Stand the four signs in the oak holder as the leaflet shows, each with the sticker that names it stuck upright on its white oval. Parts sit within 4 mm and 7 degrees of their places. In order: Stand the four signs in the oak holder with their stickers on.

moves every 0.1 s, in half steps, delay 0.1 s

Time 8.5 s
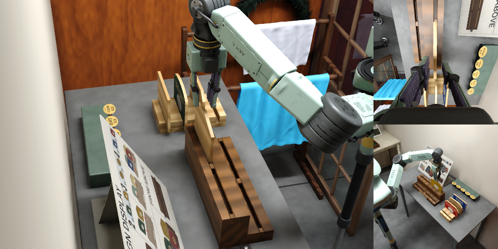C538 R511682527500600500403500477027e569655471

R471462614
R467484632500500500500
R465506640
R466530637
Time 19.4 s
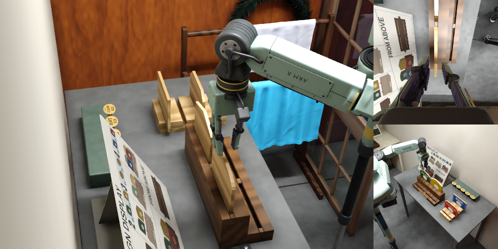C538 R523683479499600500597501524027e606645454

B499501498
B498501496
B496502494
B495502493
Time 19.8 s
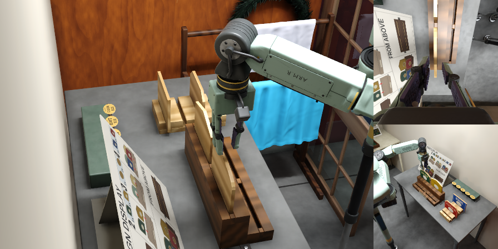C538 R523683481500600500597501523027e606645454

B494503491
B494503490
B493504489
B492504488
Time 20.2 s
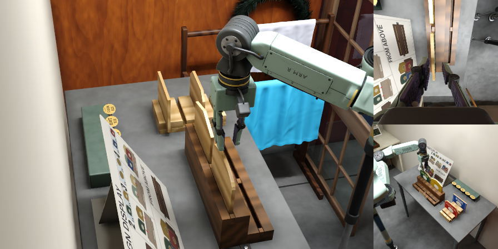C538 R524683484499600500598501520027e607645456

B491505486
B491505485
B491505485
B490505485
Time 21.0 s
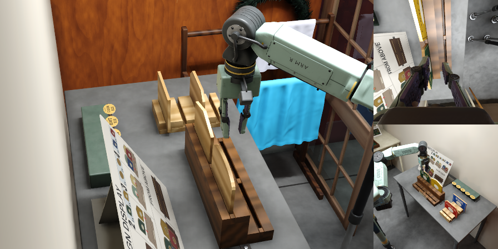C538 R528683495499600500599501512027e608645459

B491504486
B491504486
B492504487
B493504489
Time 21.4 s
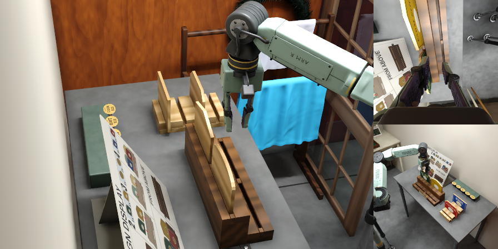C538 R530683500499600500600501508027e608645461

B494503490
B495503492
B495502493
B496502494
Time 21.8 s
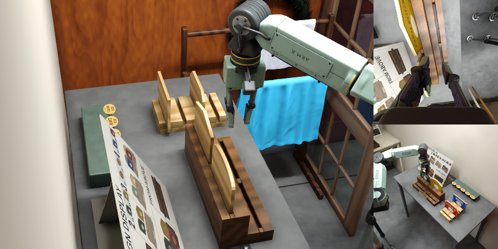C538 R531683503499600500600501505027e609645462

B497501496
B499501497
hold
hold
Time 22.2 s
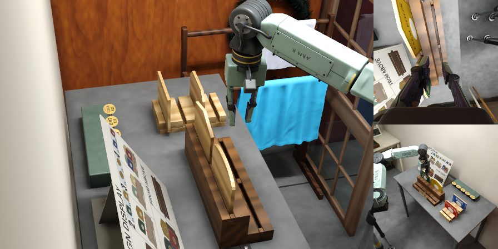C538 R532683504499600500600501504027e609645463

hold
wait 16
B499501497
B493507487
B484516470
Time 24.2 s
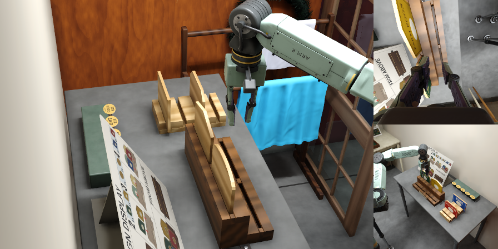C538 R532683505499600500600501503027e609645463

B476526453
B470533441
B467536435
B468535436
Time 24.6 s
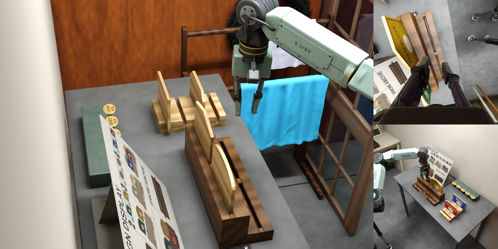C538 R538683516500600500600500492027e609645465

B470532440
B476526452
B484517468
B493508485
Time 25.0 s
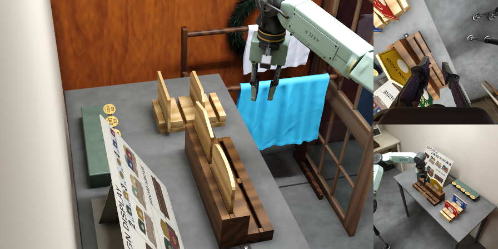C538 R550683530499600500596501474027e610645467

hold
hold
hold
hold
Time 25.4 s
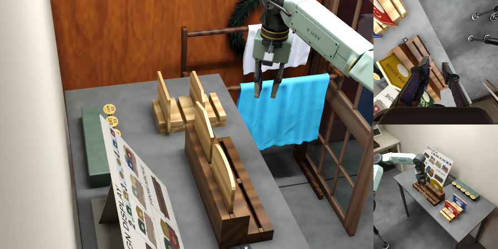C538 R550683531499600500596501472027e610645467

hold
hold
R472502508500500500487
R440504515499498503500
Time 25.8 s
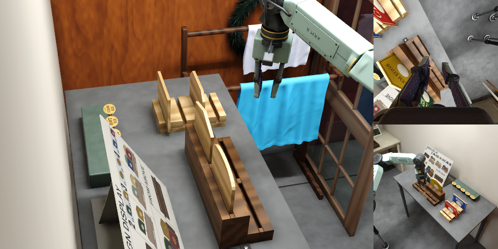C538 R549683532499600500596501472027e609645468

R406506524500494509500
R384506529501490515500
R370506532501484524500
R364508533500482530500e439530556
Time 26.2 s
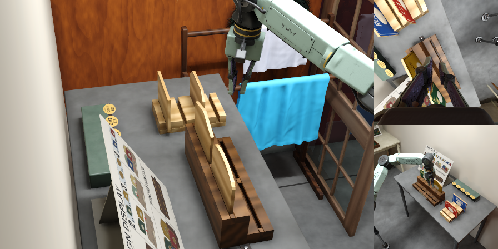C538 R526684537490600500597509479014e598646480

R366510534501480531500e441538556
R368518537501480533500e449530558
R369524539500480534500
R370528541500480534500
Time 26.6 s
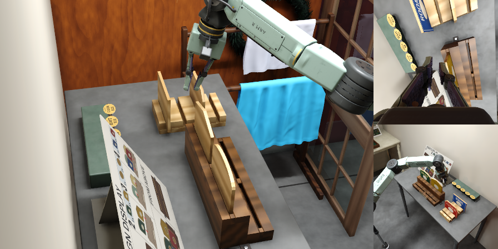C538 R502687543473596498596527491014e589651489

R371536542501478533500
R374544543502478535500
R383552543500480534500
R394560544501482531500
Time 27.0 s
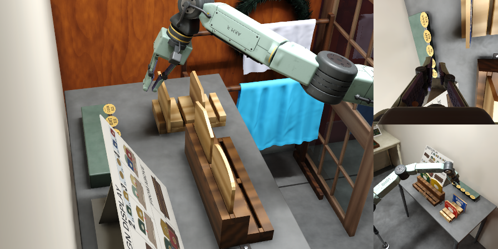C538 R476695552454588493588547506014e580657506

R416568542501484529500
R441572533501488524500
R471578526500492518500
R492580520499494512500
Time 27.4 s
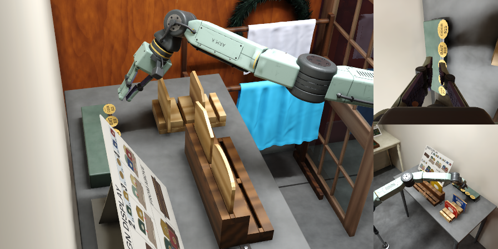C538 R460709559441579487578561515014e574667520

R501574515500496509500
R500554509
R501528502
hold
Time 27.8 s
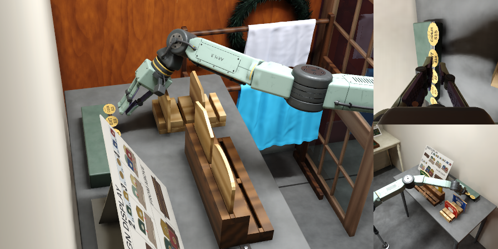C538 R460723562437576486575564517014e573674519

R500500500
hold
hold
hold
R487516498
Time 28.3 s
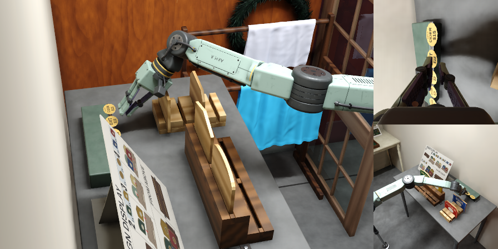C538 R460723562437576486575564517014e573674519

R475532495
R475536495
R480522497500500500500
R487510498
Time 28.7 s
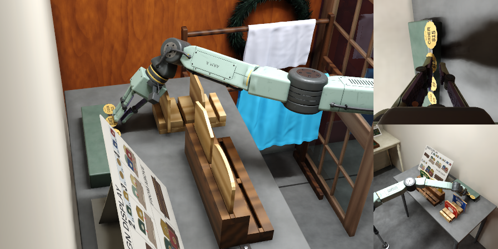C538 R456729561438577486575564517014e572679524

R490504498
R493496499
R498490501
R499494498
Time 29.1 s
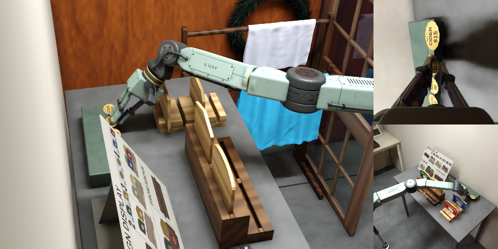C538 R454729561438577486575564517014e572680526

R497502499
hold
R497502499
hold
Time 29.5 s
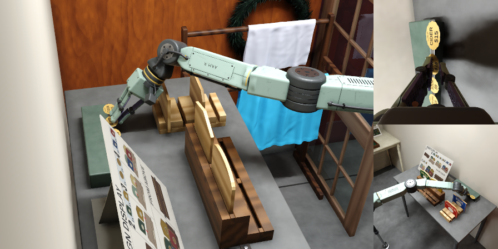C538 R454729561438577486575564517014e572680526

hold
R499498498
R500496500500500500494
R500496500
hold
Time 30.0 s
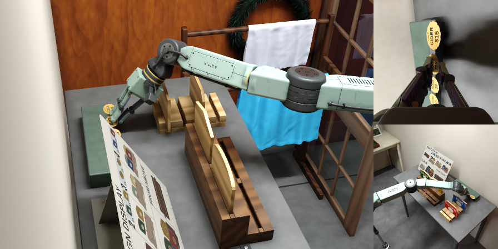C538 R454728561438577486575564517008e572679526

hold
hold
R497502499
R497504499
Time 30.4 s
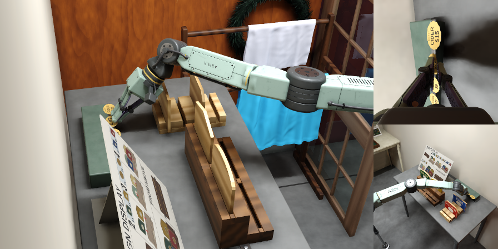C538 R454728561438577486575564517006e572679527

hold
hold
hold
R500500500500500500494
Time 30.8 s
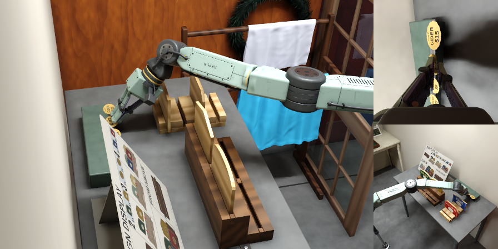C538 R454729561438577486575564517006e572680527

hold
hold
hold
hold
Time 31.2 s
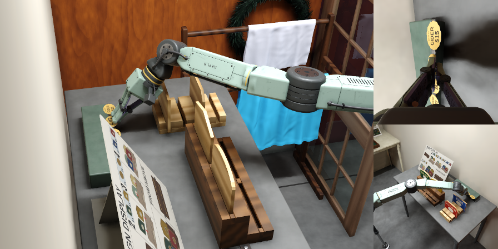C538 R454729561438577486575564517000e572680527

hold
R500500500497500499500
R500500500487506498500
R501500502479512495500
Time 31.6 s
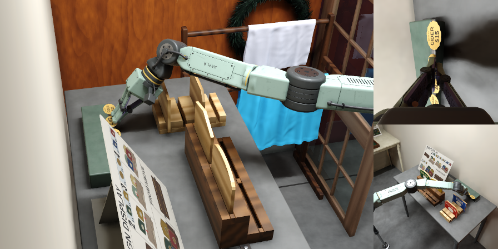C538 R454729561438577485575564516000e572680527

R501498502482510496500
R500498500495502498500
R502498499521490505500
R501498497539480509500
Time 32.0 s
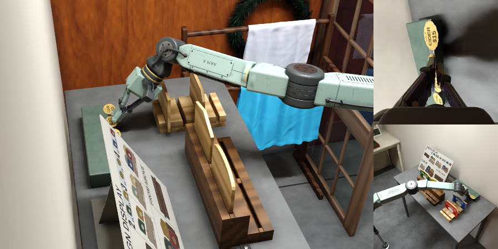C538 R454729561438577484576564514001e572680529

R501496497531486507500
hold
R501498502492504497500
R499498503479510495500
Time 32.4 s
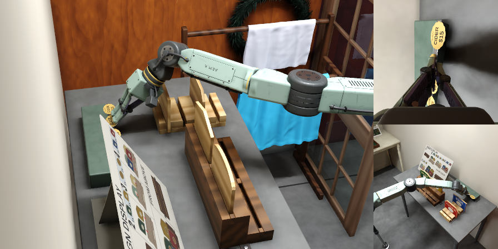C538 R454728560437577489573563525000e572679524

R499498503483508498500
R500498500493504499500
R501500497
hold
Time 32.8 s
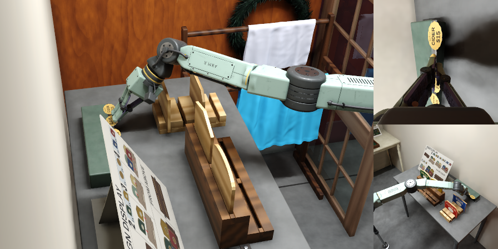C538 R454728561438577486575564517000e572679527

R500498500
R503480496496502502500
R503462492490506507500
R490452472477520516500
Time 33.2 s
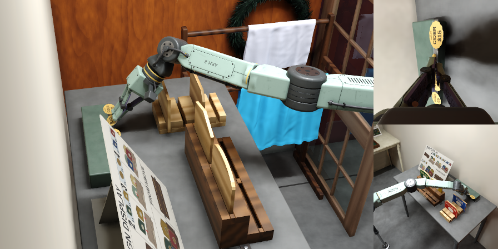C538 R454724560435575485574566513002e572677524

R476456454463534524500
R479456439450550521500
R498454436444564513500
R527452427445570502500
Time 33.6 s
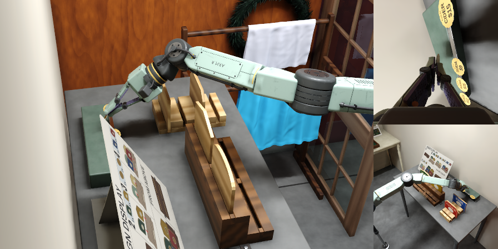C538 R451714548421560487560572466000e576670508

R551458424452566489500
R568454419462558479500
R580452420477550474500
R595448423498542470500
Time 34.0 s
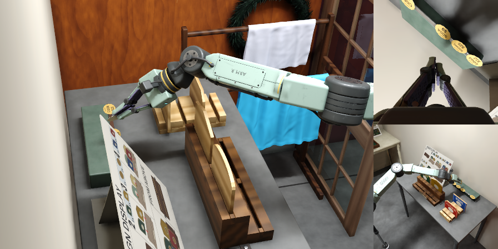C538 R464705532426567503544551426000e588659485

R606446431517534468500
R612444446542528472500
R613442457563526478500
R606438470579520488500
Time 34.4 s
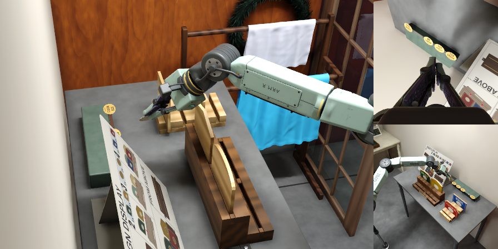C538 R487693520442574535537562431000e605662463

R596434481590512496500
R586434491594502503500
R574436495594494507500
R572440496595484509500
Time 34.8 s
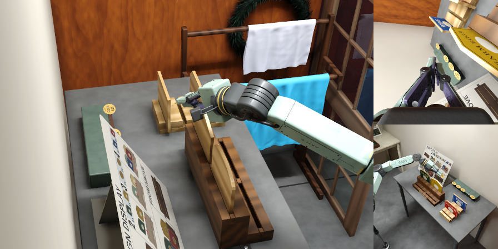C538 R506680517442537573535592481000e623687447

R569444494592476508500
R559446492583470508500
R548448488573466507500
R535466482555462505500
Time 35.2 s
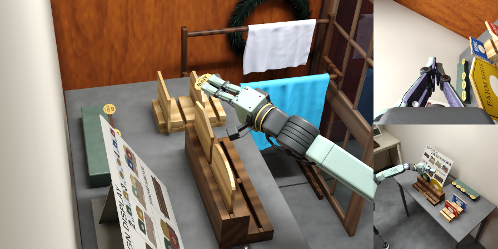C538 R518669515426490566526587542000e642706442

R532488474538458507500
R536516461507454514500
R541540449477452521500
R546558440450450521500
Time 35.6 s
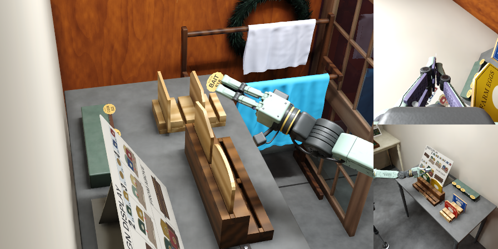C538 R526671508411477539501585553000e658680438

R547568439436448515500
R545576434438442503500e521398523
R538584430451438492500e498440517
R520588431467438481500e475482504
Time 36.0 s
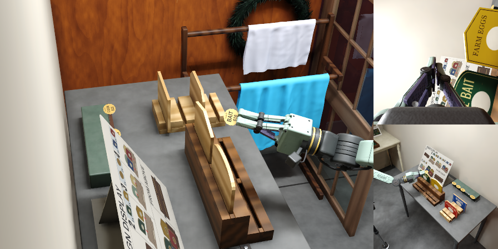C538 R535685496403482514484598515000e664663441

R504582439483444473500e457510495
R496564457494458467500e457502500
R496544475501470468500e466490504
R498520492503484480500e481492503
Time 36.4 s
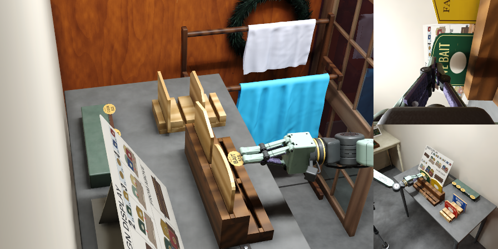C538 R536701484402503479503600501000e657661442

Re491500500
hold
hold
hold
hold
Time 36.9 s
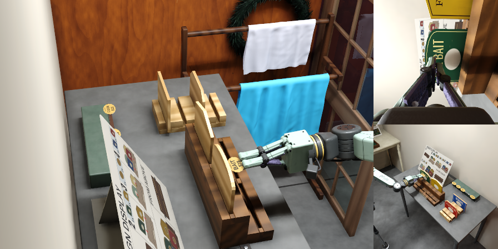C538 R536701484403507476507600502000e656661442

R497500499
hold
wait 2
R496506497
R494514497499502498500
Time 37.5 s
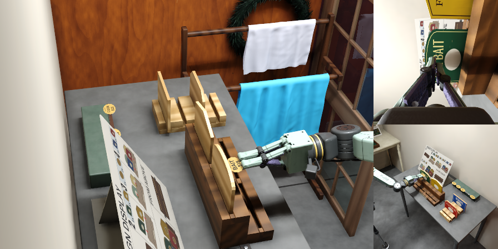C538 R536701484403507476507600502000e656661442

R494520497
R495524498
R495526498
R493526499
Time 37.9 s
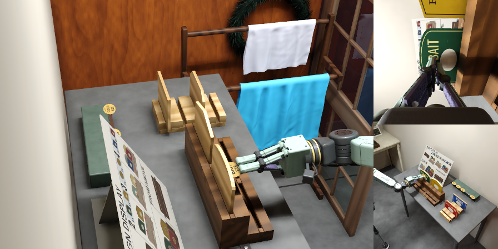C538 R535706483403508477507600501000e654665441

R490528498
R490528498
R487524498e482518500
R484520495e484512499
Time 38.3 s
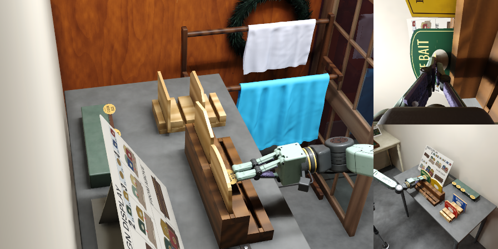C538 R533712483403507477507600501000e651670440

R485514497e485510501
R485510497e488508499
R484506495e488506502
R485502497e489502501
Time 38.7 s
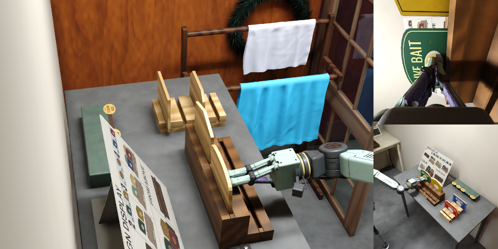C538 R529714482403508477507600501000e649672440

Re494502501
R495500498
hold
R497500499500498500500
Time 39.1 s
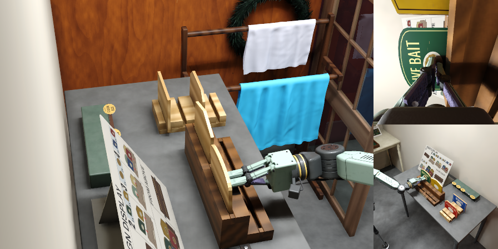C538 R528715482403508477507600501000e648672440

hold
hold
R503500501
R508500503
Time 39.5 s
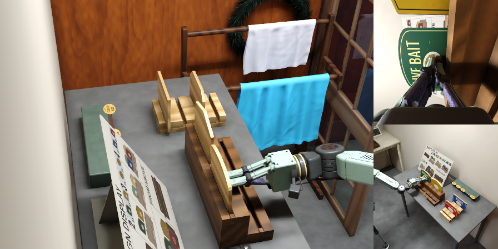C538 R528715482403508477507600501000e648673440

R508500503
hold
hold
hold
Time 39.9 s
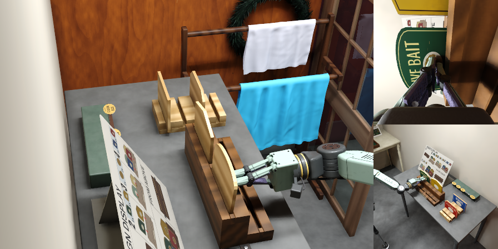C538 R529715482403508477508600501000e649673440

hold
hold
R503500501
hold
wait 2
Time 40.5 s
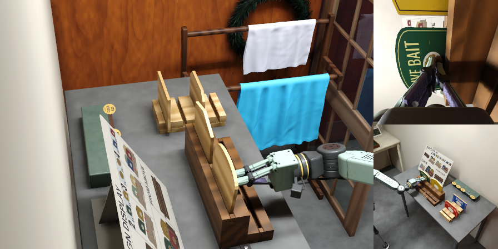C538 R529715482403508477507600501000e649673440

R500500500500500500510
R500500500500500500507
hold
hold
R500500500
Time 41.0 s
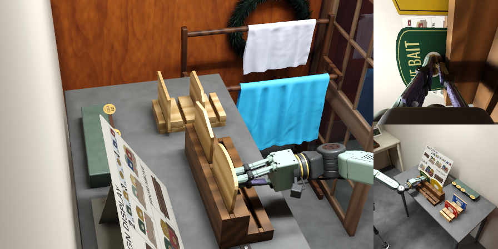C538 R529715482403507477507600501013e649673440

Re514528493
Re528564488
Re531586491
Re531590495
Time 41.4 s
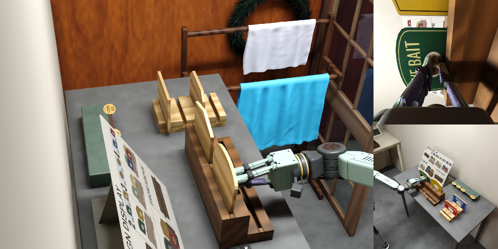C538 R529715482403508477508600501013e653683439

Re528592501
Re525586505
Re523586510
Re522590516
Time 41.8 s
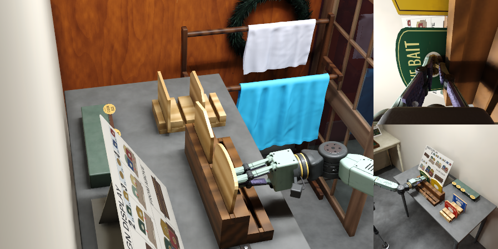C538 R529715482403508477508600501013e658702439

Re519588519
Re516584523
Re516588530
Re513584534
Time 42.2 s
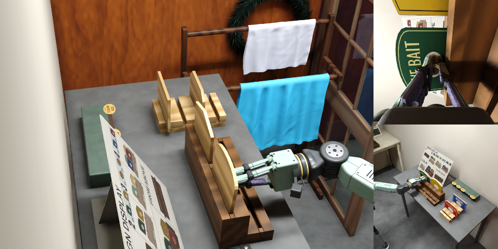C538 R529715482403508477508600501013e662720444

R502498499503500489500e500542518
R506494499507500474500
R507490501508500464500
R504490500509498461500
